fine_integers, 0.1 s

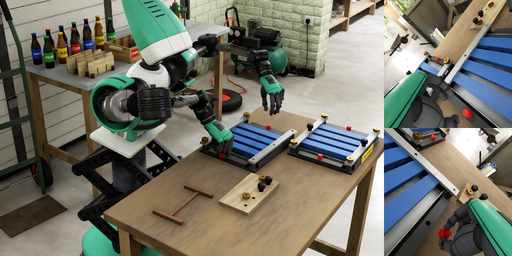R 400 -32 47, -7 3 -100, 99 -7 -7, 5, tips 15 32 124, 15 61 125, 6 44 65, -10 42 58, -21 40 53. L 472 283 105, 6 -3 -100, -79 61 -7, 34, tips 15 -22 124, 24 -71 125, 6 -71 125, -10 -40 66, -22 -39 60. Base. Camera 995 -1469 940, -40 80 -45, 90 44 0
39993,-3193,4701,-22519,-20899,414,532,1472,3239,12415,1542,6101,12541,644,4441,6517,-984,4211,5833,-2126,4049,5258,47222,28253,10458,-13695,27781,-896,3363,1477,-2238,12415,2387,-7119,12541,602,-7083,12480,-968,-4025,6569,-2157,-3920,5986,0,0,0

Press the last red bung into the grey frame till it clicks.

40749,-4079,4641,-21035,-20815,-999,0,1509,3796,12273,1602,5558,12392,633,4435,6543,-1014,4152,5817,-2072,4056,5285,47234,28218,10485,-13695,27780,-875,3374,1491,-2219,12416,2382,-7124,12471,598,-7091,12476,-971,-4038,6573,-2140,-3919,5990,7,1,1
